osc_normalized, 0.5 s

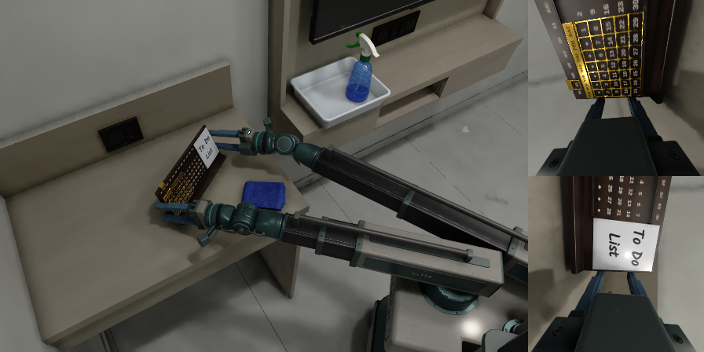R 325 892 73, 4 97 -22, 5 22 97, 42. L 40 941 71, -3 97 -23, -5 -23 -97, 42. Camera -484 518 1068, 57 15 -80, 26 -97 0

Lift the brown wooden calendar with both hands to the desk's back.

[-0.016, 0.003, 0.198, 0.004, 0.002, 0.015, -0.05, 0.013, -0.008, 0.194, -0.003, -0.006, -0.004, -0.05]
